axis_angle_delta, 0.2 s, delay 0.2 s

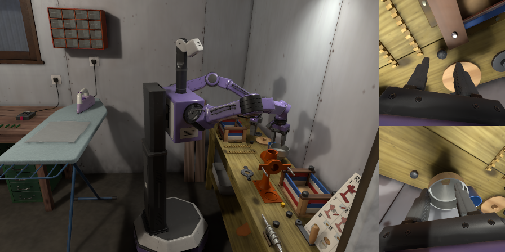R 537 -315 153, 13 6 -99, -37 93 1, 48. L 576 -25 88, -1 0 -100, 78 63 -1, 48. Base. Camera -418 -1344 760, 34 86 -38, 94 -35 4

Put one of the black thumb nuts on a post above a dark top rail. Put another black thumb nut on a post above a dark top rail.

right position: 2.6 -9.1 -4.7; rotation: 0.07 -0.20 0.98 15.2
left position: 0.1 0.0 -2.6; rotation: -0.30 -0.79 0.54 0.7
base: 0.0 0.0 0.0
